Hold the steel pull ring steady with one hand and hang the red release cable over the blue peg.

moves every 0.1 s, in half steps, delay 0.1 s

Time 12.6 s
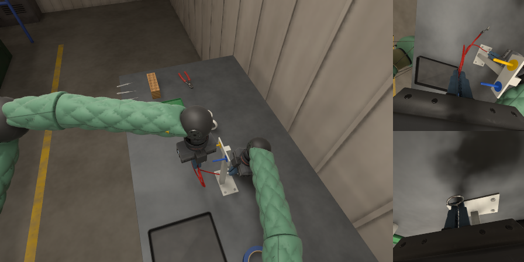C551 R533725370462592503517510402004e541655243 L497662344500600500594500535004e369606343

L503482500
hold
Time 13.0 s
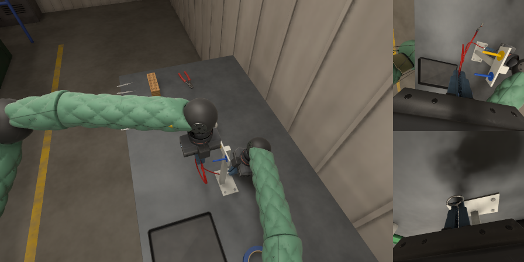C551 R533725371462592503517510402004e541655243 L499657345500600500596500529004e371606342

hold
hold
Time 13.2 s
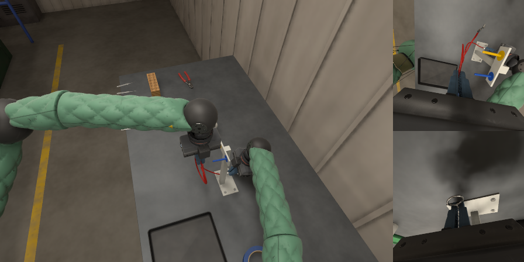C551 R533725370462592503517510402004e541655243 L499657345500600500596500529004e371606342

hold
hold
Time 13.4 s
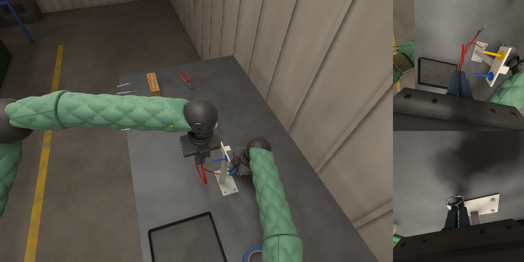C551 R533725370462592503517510402004e541655243 L499657345500600500596500529004e371606342

hold
hold
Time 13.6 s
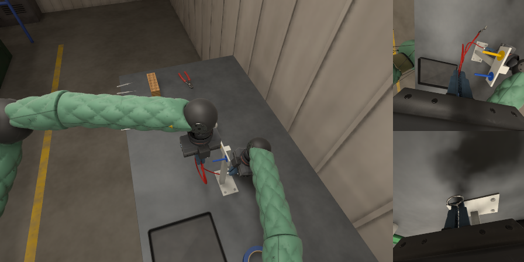C551 R533725370462592503517510402004e541655243 L499657345500600500596500529004e371606342

hold
hold
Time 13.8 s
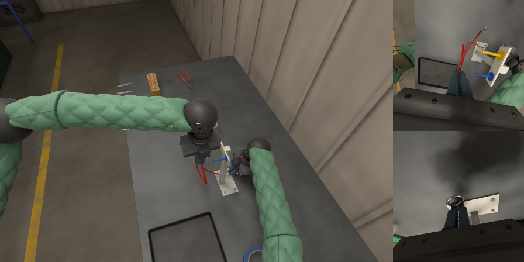C551 R533725370462592503517510402004e541655243 L499657345500600500596500529004e371606342

hold
L507496499
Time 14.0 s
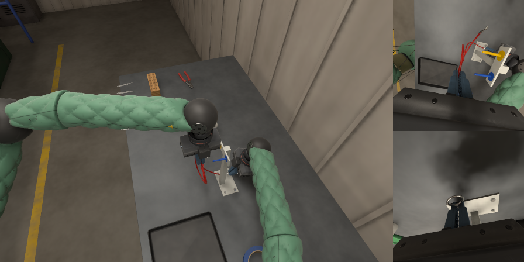C551 R533725370462592503517510402004e541655243 L499657345500600500596500529004e371606342

L520496500
L538498499e561524485
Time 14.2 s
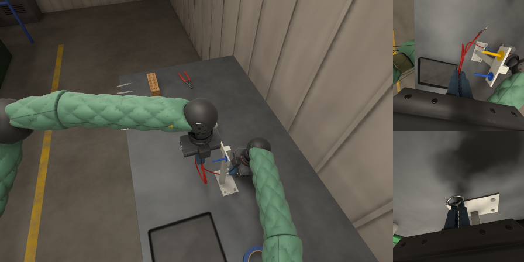C551 R533725370462592503517510402004e541655243 L501657345500600500596500529004e374607342

L551498500
L552498499
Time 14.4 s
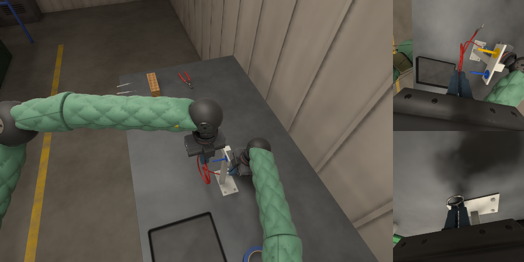C551 R533725371462592503517510402004e541655243 L504657345500600500596500529004e376607341

L547500502
L535506502
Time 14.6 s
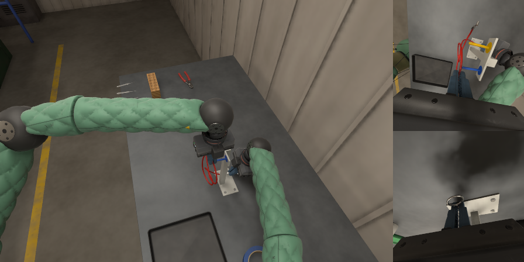C551 R533725370462592503517510402004e541655243 L510657345500600500596500529004e383609338

L524512502
L511514500
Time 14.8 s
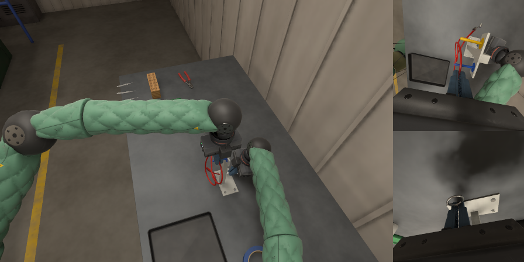C551 R533725371462592503517510402004e541655243 L515658345500600500596500529004e387612337

L501514499
L496508499
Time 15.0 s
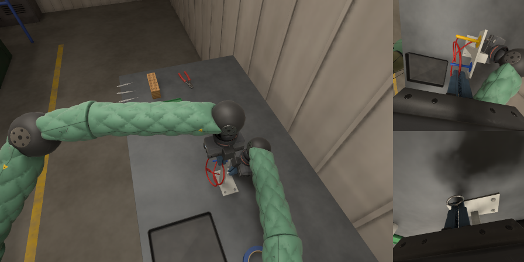C551 R533725371462592503517510402004e541655243 L517660345500600500596500529004e389613337

hold
hold
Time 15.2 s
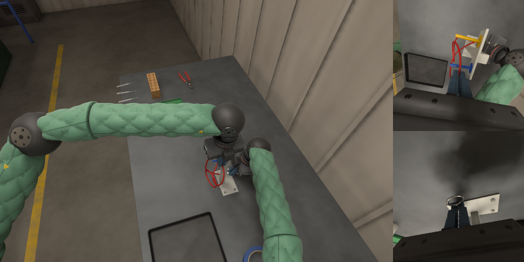C551 R533725370462592503517510402004e541655243 L517661345500600500596500529004e389613337

hold
hold
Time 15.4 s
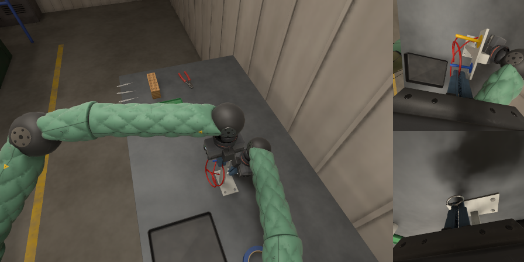C551 R533725370462592503517510402004e541655243 L517661345500600500596500529004e389613337

L496498499
hold
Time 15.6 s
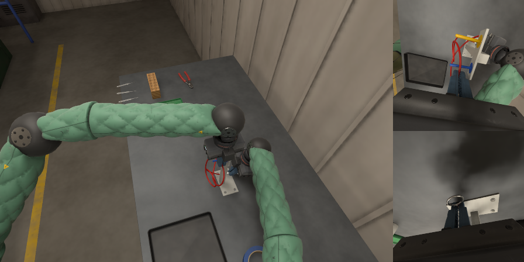C551 R533725370462592503517510402004e541655243 L517661345500600500596500529004e389613337

hold
hold
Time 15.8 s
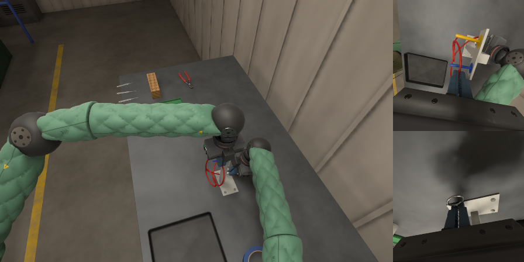C551 R533725371462592503517510402004e541655243 L517662345500600500596500529004e389613337

hold
hold
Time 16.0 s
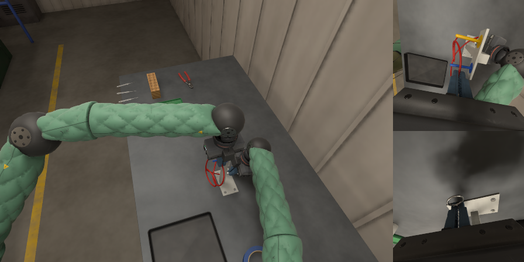C551 R533725371462592503517510402004e541655243 L517661345500600500596500529004e389613337

hold
hold
